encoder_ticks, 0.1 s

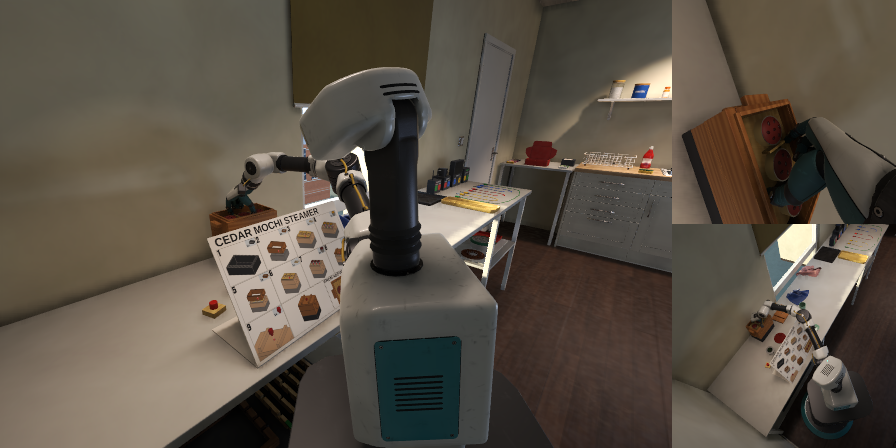R joints -9 112 57 -67 47 156, 477 -685 1050, -7 -32 -94, 98 -19 -1, 50, tips 15 2 125, 15 92 126, 7 44 72, -10 40 62, -21 39 57. Torso joints 248. Base. Camera 103 360 1399, 3 -94 -34, -100 -4 1
1945,3324,2697,1282,2588,3822,50,15,2,125,15,92,126,7,44,72,-10,40,62,-21,39,57,248,0,0,2048

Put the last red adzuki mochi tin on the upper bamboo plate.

1947,3324,2697,1280,2588,3823,51,15,1,124,15,92,125,7,44,74,-10,40,65,-21,39,59,248,0,0,2048
